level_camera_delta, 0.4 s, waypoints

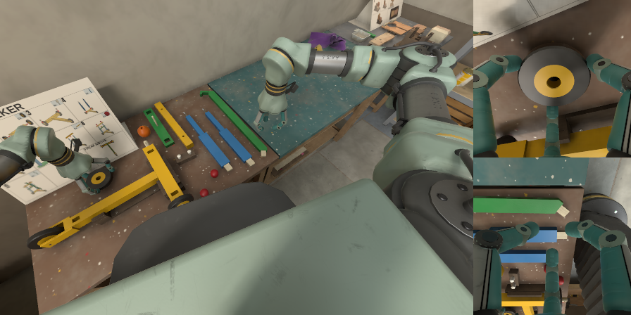R 112 489 433, 0 100 0, 11 0 -99, 37, tips 0 -27 146, 23 13 147, -23 13 146. L -522 616 275, 0 100 0, 69 0 72, 85, tips 0 53 147, 43 -24 146, -43 -24 147. Base. Camera 648, 0 86 51, 100 0 0

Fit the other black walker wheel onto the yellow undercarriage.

R500500500500500500501t500500500i499500499m500500500 L500471500500500500485t500491499i487507498m513507498 B500500500
